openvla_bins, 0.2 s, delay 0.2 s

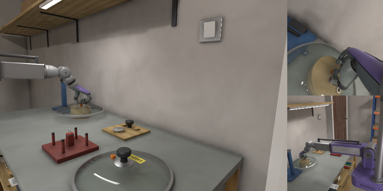R -372 60 1123, -3 99 16, 78 -7 62, 6, tips 16 31 98, 17 68 105, 7 36 87, -9 31 79, -18 32 70. Base. Camera 309, 2 -99 -15

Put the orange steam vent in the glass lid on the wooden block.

128 128 128 128 128 128 44 129 127 130 128 128 128 128 128 128 128 128 128 128 128 128 128 128 128
